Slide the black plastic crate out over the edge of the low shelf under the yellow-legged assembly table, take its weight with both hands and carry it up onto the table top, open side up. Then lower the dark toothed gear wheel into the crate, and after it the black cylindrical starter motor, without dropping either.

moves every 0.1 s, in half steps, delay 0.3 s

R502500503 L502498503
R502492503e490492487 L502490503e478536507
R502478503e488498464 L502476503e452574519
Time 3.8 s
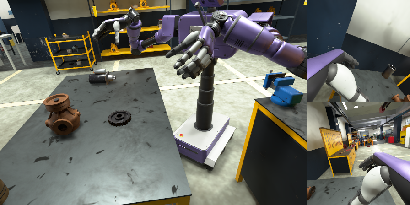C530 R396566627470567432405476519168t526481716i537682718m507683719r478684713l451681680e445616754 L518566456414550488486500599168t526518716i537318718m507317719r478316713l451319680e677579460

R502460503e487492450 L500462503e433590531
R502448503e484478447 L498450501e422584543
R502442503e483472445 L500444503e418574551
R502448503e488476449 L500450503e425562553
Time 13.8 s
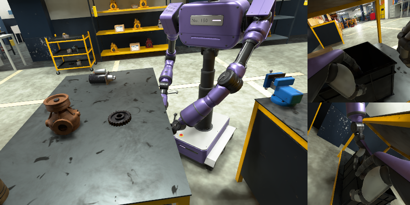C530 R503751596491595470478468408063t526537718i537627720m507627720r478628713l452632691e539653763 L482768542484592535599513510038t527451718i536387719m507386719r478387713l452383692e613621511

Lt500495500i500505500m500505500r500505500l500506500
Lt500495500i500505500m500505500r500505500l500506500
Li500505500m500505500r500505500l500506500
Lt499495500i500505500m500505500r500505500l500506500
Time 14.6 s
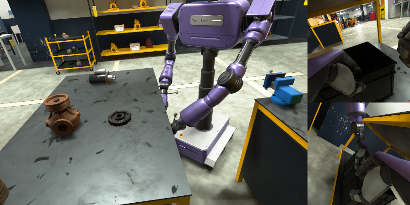C530 R503751596491595470478468408063t526537718i537627720m507627720r478628713l452632691e539653763 L482768542484592535599513510014t526440718i536399720m507399719r478399713l452398692e613621511

Lt500495500m500505500r500505500
Lt500495500m500500499r500500499
Lt500495500m500499499r500499499
Lt500497499i500503499m500503499r500501499
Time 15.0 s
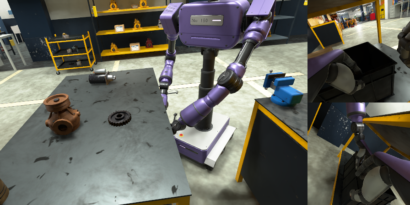C530 R503751596491595470478468408063t526537718i537627720m507627720r478628713l452632691e539653763 L482768542484592536599514510005t526433718i536401720m507403720r478404713l451402691e612621511

Lt501486495i500510497m500508498
Lt503474489i499516494m501511496r501504499l501501500
L509500505t504467486i499519493m501512495r501505498l501502500
hold
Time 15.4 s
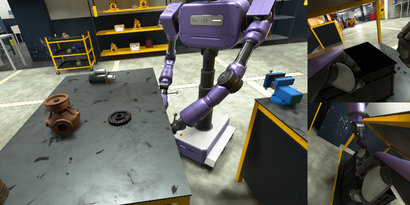C530 R503751596491595470478468408063t526537718i537627720m507627720r478628713l452632691e539653763 L482768542484592535599514509001t527430717i537402719m507403720r478403713l451402691e613621511

L526498501500500500500
L546498495500504500500l500502499
L566498487502506499500t503469487
L579498482503506500500
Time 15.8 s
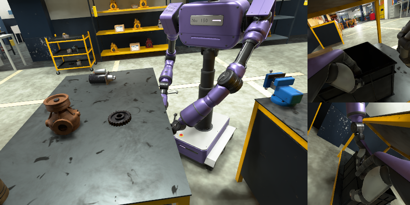C530 R503751596491595470478468408063t526537718i537627720m507627720r478628713l452632691e539653763 L483768542484592535599514509000t527428717i537403719m507404720r478404713l452402691e614621510

L584498478502508499500
L587498479503508498500
L585498475503508498500
L583498474503510498500
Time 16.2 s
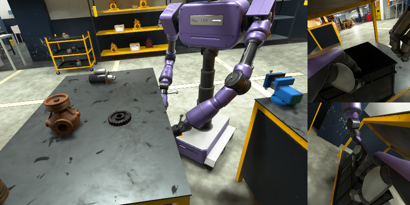C530 R503751596491595470478468408063t526537718i537627720m507627720r478628713l452632691e539653763 L499768538486593535599515502000t527429717i537404719m507404720r478404713l451402691e625619500

L581498471502510496500
L582498469502510496500
L582498469502508496500
L581498471502508496500
